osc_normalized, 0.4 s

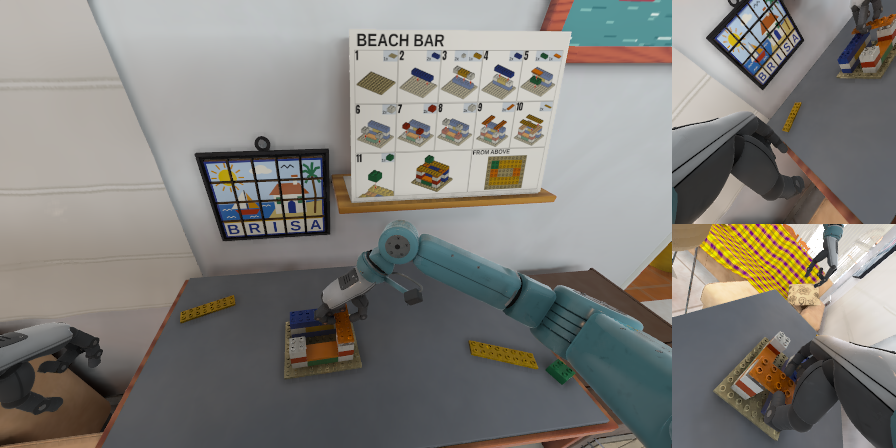R 467 -124 83, 0 0 -100, 13 99 0, 16, tips 17 24 106, 17 67 108, 6 45 64. L 440 301 153, 0 0 -100, -91 42 0, 26, tips 15 -18 124, 15 -75 125, 7 -44 74. Base. Head -16 34. Camera 167 -25 548, 80 -23 -56, -28 -96 0

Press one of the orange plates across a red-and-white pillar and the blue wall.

[-0.002, 0.009, -0.019, -0.042, 0.056, 0.017, 0.75, 0.000, 0.000, 0.000, 0.000, 0.000, 0.000, 0.000, 0.000, 0.000, 0.000, 0.000, 0.000, 0.000, 0.000, 0.000, 0.46, 0.000, 0.000, 0.000, 0.000, 0.000, 0.000, 0.000, 0.000, 0.000, 0.000, 0.000, 0.000, 0.000, 0.000]
